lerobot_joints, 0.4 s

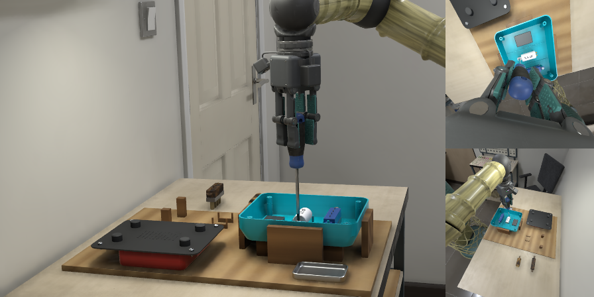R joints 119 24 85 108 -63 -89 -60, 599 69 1087, 0 0 -100, -61 -79 0, 31. Torso joints 527. Base. Camera 395 1362 1339, 25 -95 -20, -97 -25 -4
{"j1.pos": 119.3, "j2.pos": 24.2, "j3.pos": 84.6, "j4.pos": 107.6, "j5.pos": -62.6, "j6.pos": -88.6, "j7.pos": -60.3, "grip.pos": 27, "t1.pos": 526.8, "forward.pos": 0.0, "left.pos": 0.0, "turn_left.pos": 0.0}

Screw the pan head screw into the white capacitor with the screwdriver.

{"j1.pos": 125.8, "j2.pos": 23.2, "j3.pos": 76.9, "j4.pos": 107.9, "j5.pos": -58.2, "j6.pos": -82.6, "j7.pos": -13.1, "grip.pos": 0, "t1.pos": 526.6, "forward.pos": 0.0, "left.pos": 0.1, "turn_left.pos": 0.0}
